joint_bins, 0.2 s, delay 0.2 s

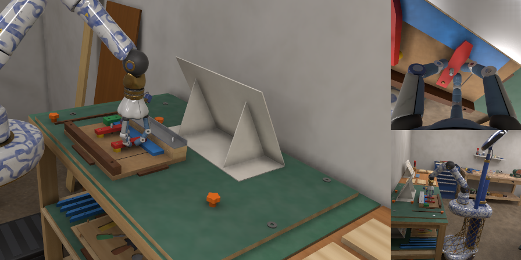R joints -13 37 -48 113 39 50 34, 444 -158 56, -1 6 -100, -2 -100 -6, 25, tips 0 -25 147, 12 12 144, -14 12 144. Torso joints 532. Base. Camera -131 -1149 593, 59 70 -39, 78 -62 8

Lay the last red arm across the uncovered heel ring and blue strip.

128 128 128 128 128 128 128 52 128 118 130 132 134 130 125 133 129 128 128 128 128
